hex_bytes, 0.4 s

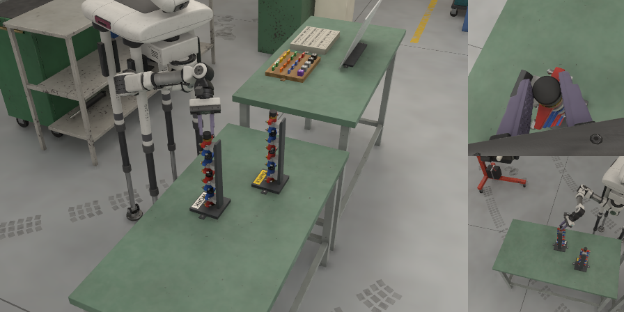R -116 1001 1564, 6 71 -70, -100 0 -8, 29. Base. Camera 1354, -1 58 82, 100 2 0

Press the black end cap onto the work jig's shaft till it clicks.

7FC80A80F8067F980599C800800800
